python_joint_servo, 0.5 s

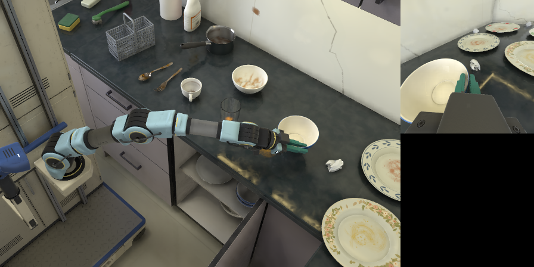R joints 57 52 2 41 28 29 -21, 711 -853 974, 68 -57 -46, -71 -68 -20, 10. Torso joints 425. Camera -204 -1146 2133, 48 41 -78, 67 -75 2
arm.servo_j([1.000, 0.903, 0.036, 0.714, 0.490, 0.503, -0.367])
arm.gripper.move(0.010)
torso.move(0.425)

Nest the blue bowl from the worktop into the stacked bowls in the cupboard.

arm.servo_j([1.011, 0.896, 0.052, 0.724, 0.501, 0.502, -0.373])
arm.gripper.move(0.000)
